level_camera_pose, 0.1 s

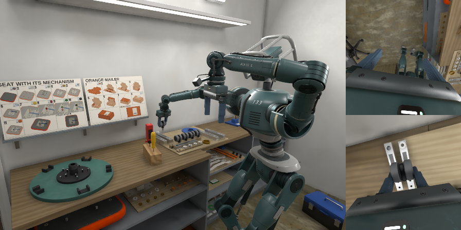R -81 487 1602, -13 97 19, 79 -1 61, 47. L 160 206 792, 0 100 0, -26 0 96, 110. Base. Camera 1408, 0 25 97, 100 -1 0
R480622651487597519579499561047 L540551448500600500474500596110 B500500500

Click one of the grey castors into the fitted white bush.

R474622661485597520579499561038
